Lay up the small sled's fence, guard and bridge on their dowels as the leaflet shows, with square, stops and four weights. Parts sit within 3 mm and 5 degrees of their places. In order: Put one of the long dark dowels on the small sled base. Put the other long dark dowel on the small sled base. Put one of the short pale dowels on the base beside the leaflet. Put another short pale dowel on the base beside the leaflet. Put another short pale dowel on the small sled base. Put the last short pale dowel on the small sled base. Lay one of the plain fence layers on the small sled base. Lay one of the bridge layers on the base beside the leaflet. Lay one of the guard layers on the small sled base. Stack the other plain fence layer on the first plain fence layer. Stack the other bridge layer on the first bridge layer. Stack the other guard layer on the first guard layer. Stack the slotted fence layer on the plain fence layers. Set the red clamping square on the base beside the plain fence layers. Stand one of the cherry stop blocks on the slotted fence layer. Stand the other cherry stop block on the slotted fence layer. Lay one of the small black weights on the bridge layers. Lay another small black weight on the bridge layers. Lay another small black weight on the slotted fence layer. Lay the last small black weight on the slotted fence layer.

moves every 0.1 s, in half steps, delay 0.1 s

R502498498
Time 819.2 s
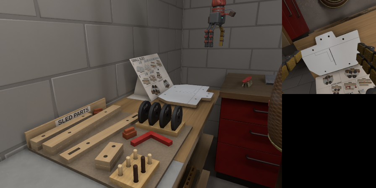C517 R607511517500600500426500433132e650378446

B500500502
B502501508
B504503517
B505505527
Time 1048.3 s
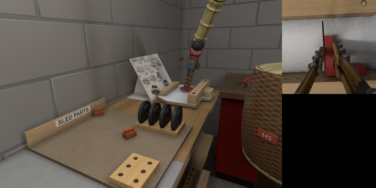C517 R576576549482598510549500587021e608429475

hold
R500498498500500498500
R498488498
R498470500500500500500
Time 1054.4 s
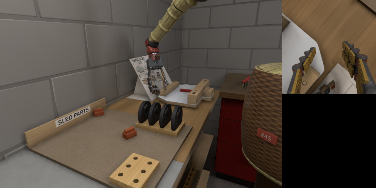C517 R522568510515592463406501466069e568447466

R458500464498440498500
R456500464498440498500
R456500464498440498500
R458498466498440498500
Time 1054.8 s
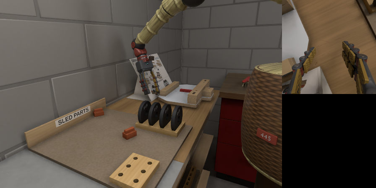C517 R513568503531591471429502430069e557453459

R458498464498440498500
R458498466498440498500
R456500466498440496500
R458498466500440496500
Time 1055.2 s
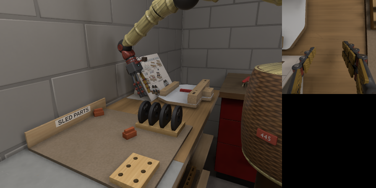C517 R503569496542589485465501406069e548456450

R458500464500440496500
R458498466500440498500
R456500466500440498500
R456498468500440496500
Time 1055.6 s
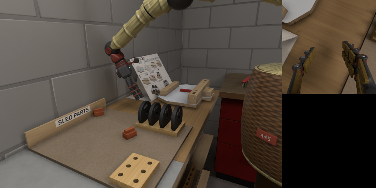C517 R494570490547588504508501400069e540456439

R456498466502440496500
R456498466502440498500
R454498467502440498500
R454498469502440498500
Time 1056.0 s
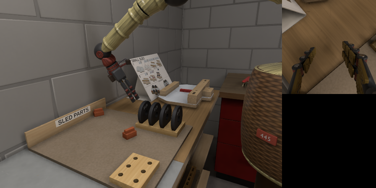C517 R482570482542587527554500416069e536454429

R456498466502440498500
R454496467504438498500
R454498467504438498500
R454498467504440500500
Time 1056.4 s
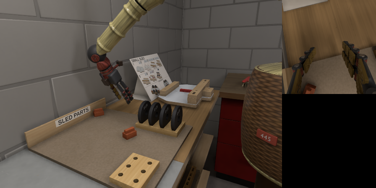C517 R473571477530585543582500442069e533449419

R454498467502440500500
R454498467502440500500
R454498467504440500500
R454496467504440502500
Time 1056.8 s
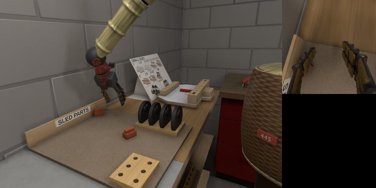C517 R463571470510584553598500482069e534444412

R454498465504440502500
R454498465504440502500
R456498464502442502500
R458498468502444502500
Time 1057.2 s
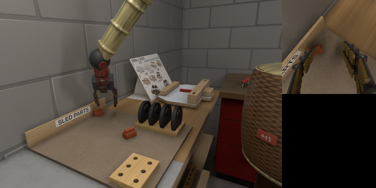C517 R452572462484583554596500529069e535440408

R467496476502456502500
R479498483502470502500
R489496491500484502500
hold
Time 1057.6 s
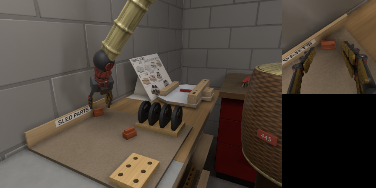C517 R447572459474582551588500547069e537439407

hold
hold
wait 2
R506494500
hold
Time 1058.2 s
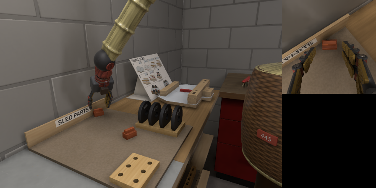C517 R448572459473582551588500547069e537438407

hold
hold
R500512502502502500500
R498528506
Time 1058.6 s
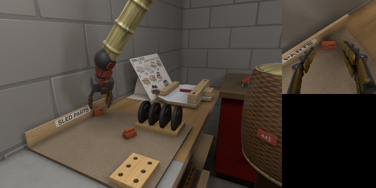C517 R447572460473582551589500546069e536439407

R497538510
R495530514500502500500
R495524514
R497518512
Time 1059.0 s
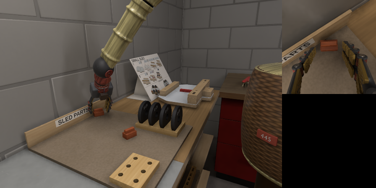C517 R446581463475582551589499545069e534447409

R500510508
hold
hold
hold
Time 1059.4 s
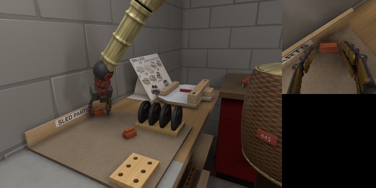C517 R445582464475582551589499545069e534449410

R502496498500500502460
R502496498500500502460
R504494500500500500460
R504494500
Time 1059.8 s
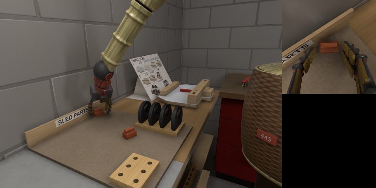C517 R445582464474582551589500545069e534449410

hold
hold
hold
hold
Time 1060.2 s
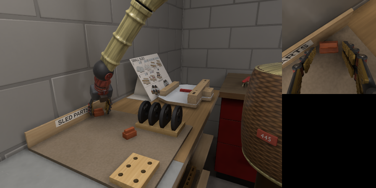C517 R445582464474582551589499545064e534449410

R504496498500500500460
R504496498500500500460
R504496498500500500460
R502496498500500502490
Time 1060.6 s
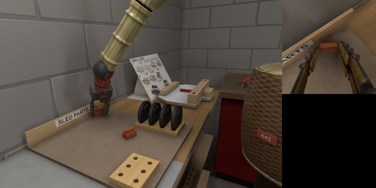C517 R445582464475582551589499545049e534449410

R502496500500500502490
R504496500500500500490
hold
hold
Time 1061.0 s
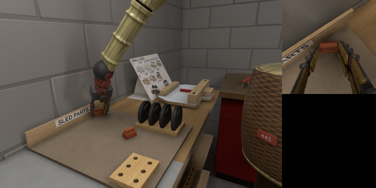C517 R445582464474582551589500545049e534449410

hold
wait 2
R504472500
R510448501498502500500
R531430514492506496500
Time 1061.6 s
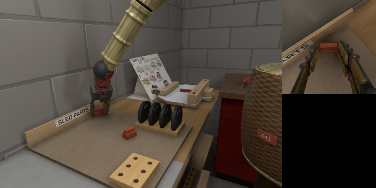C517 R445579464474582551589500545049e535445410

R558438529481512491500
R581458541471518488500
R593482549467522486500
R599496552465524486500
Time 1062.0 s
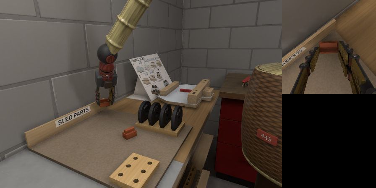C517 R460569471486591539594500535049e540432419

R597496550463524488500
R599494550461524490500
R599494548461522492500
R599496550462522494500
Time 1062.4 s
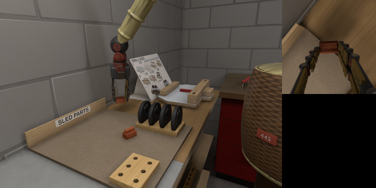C517 R480569482497599516598500519049e548427433

R599496550462524494500
R599496550462524496500
R599496548462522498500
R599496548462522498500
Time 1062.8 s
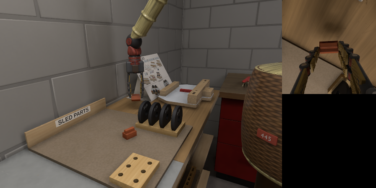C517 R497569491500600493600500504049e558429449

R597494550462524500500
R597496550462524502500
R597496550462522506500
R599496548462522506500
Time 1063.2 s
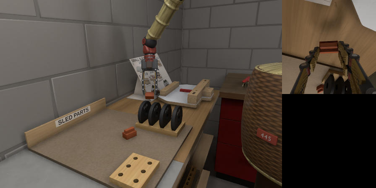C517 R516569501496594467599500487049e571435465

R597496548464522508500
R597496548464524508500
R595494551465524510500
R597494550465522512500
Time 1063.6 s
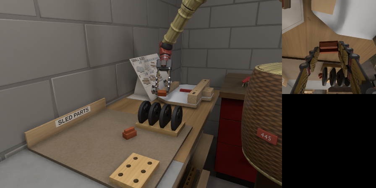C517 R536568512483582445596500471049e587446479

R595496549465522514500
R593502547467522516500
R589512543469522516500
R564528530479516511500
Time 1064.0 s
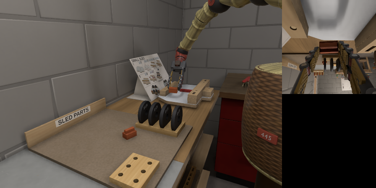C517 R554568523466565432590501456049e604463490

R535542514488508505500
R508532502496502502500
hold
hold
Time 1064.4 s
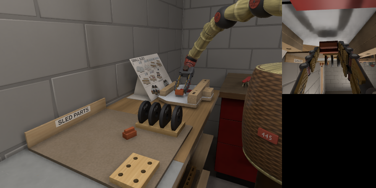C517 R561575526460557428587501451049e609475492

hold
hold
hold
R500498496
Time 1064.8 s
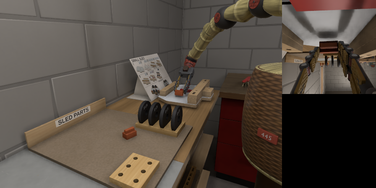C517 R561575526460557429587501451049e609475491

R498498496
hold
hold
hold
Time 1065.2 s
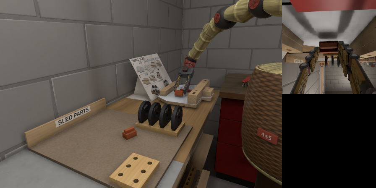C517 R561575526460557429587501451049e608475491

R502506498498500498500
R502514500
R500516500
R500508500
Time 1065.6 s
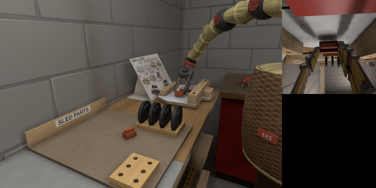C517 R561578527461557428587499452049e608479491

R500502498
hold
hold
R502500496500500500525
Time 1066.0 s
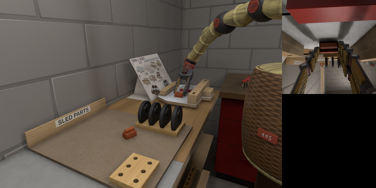C517 R561578527461557428587499451049e608480491

hold
hold
hold
hold
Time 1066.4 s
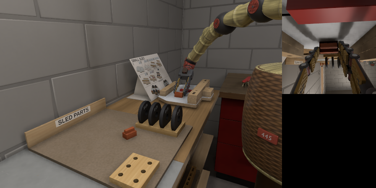C517 R561579527461557428587499451057e608481491

hold
hold
hold
hold
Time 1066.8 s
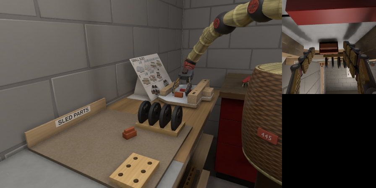C517 R561579527461557428587499451074e608481491

hold
R500496496
hold
R500494494
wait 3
R500474496504500498500
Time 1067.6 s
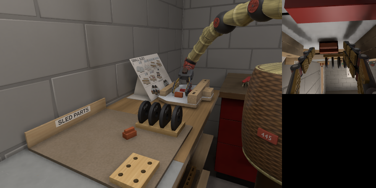C517 R560578527461557428587499451074e608480491

R498456494510500493500
R493458490525500485500
R493480482539500478500
R491490480549498473500
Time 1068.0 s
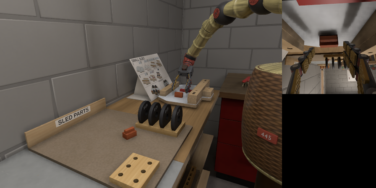C517 R559573525466571438587499451074e605458488

R491494480552498469500
R491496482552498467500
R491496482552498469500
R491496482552498469500
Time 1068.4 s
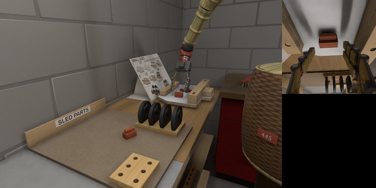C517 R558573522481591464587498451074e596432476

R493494482552500469500
R493494482550500471500
R493494484548498471500
R491496484545498473500
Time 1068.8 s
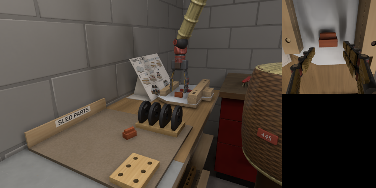C517 R556573518501600499587499451074e586419462

R491496484543500475500
R493496484543500475500
R493496484545500473500
R493494486549500473500
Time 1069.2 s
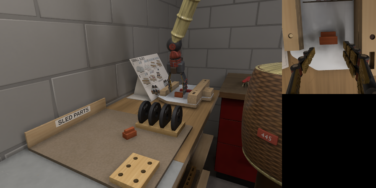C517 R554573514520593532588498452074e576419450

R495494484552500471500
R493494486554500471500
R493494486554500471500
R493492486551500473500
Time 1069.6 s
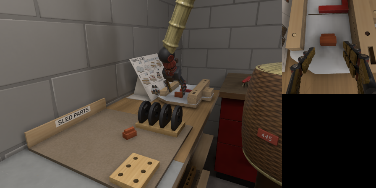C517 R552572512534574558588498452074e565431439

R495492488543500479500
R498492492531500486500
R500494498518500493500
R504496500508500496500
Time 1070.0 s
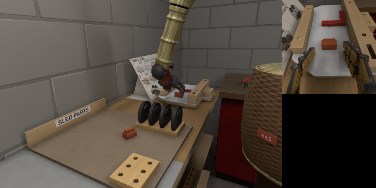C517 R551571509542552575587499452074e558441434

hold
R504496498
hold
hold
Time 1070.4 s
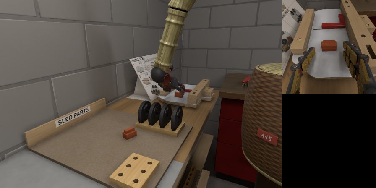C517 R551571509542550576588499452074e557441434

R504498500
R506498502
hold
hold
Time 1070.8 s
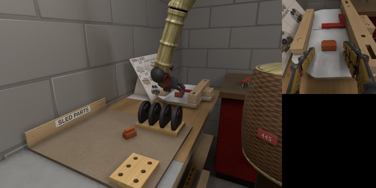C517 R551571510542550576588499452074e558441434

hold
R506508508502500502500
R513520519
R517526525
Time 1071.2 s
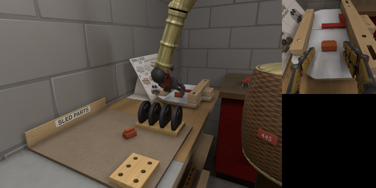C517 R552575512542549576587500451074e558444435

R516520527500500502500
R517516523
R515510519
R511504511
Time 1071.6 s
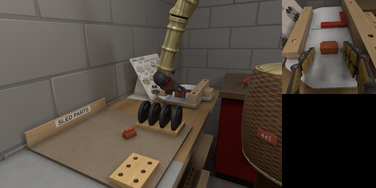C517 R555578517542550576587500451074e559447439

hold
hold
hold
R504496498500500500460
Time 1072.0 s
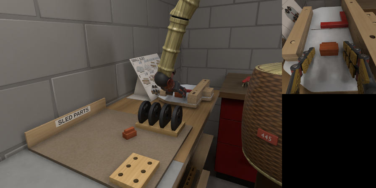C517 R555578517542550576587500451074e559448440

R504496498500500500460
R504496500500500500460
R502496500
R502496500502500500460
